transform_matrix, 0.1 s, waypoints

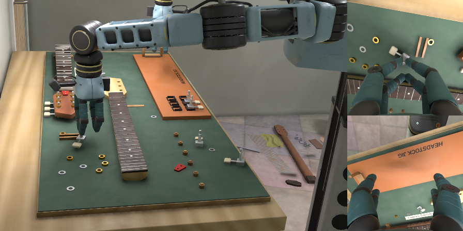R 514 -234 125, 0 0 -100, -9 100 0, 112, tips 19 -66 131, 19 66 131, -19 66 131, -19 -66 131. L 597 346 62, 0 0 -100, 47 -89 0, 3, tips 19 7 132, 19 -12 132, -19 -6 130, -19 6 130. Base. Camera 288 1394 574, 9 -91 -40, -99 -13 7
right matrix: -0.996 -0.090 0.000 0.514 -0.090 0.996 -0.001 -0.234 0.000 -0.001 -1.000 0.125; gripper: 0.112; thumb: 0.019 -0.066 0.131; index: 0.019 0.066 0.131; middle: -0.019 0.066 0.131; ring: -0.019 -0.066 0.131
left matrix: 0.885 0.465 0.004 0.597 0.465 -0.885 -0.003 0.346 0.002 0.005 -1.000 0.062; gripper: 0.003; thumb: 0.019 0.007 0.132; index: 0.019 -0.012 0.132; middle: -0.019 -0.006 0.130; ring: -0.019 0.006 0.130
base: 0.000 0.000 0.000

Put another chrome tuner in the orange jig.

right matrix: -0.997 -0.083 -0.004 0.513 -0.083 0.997 0.007 -0.234 0.003 0.008 -1.000 0.125
left matrix: 0.959 0.280 0.042 0.556 0.281 -0.959 -0.024 0.303 0.034 0.035 -0.999 0.086; gripper: 0.000; thumb: 0.019 -0.001 0.128; index: 0.019 0.000 0.127; middle: -0.019 0.002 0.127; ring: -0.019 -0.002 0.127
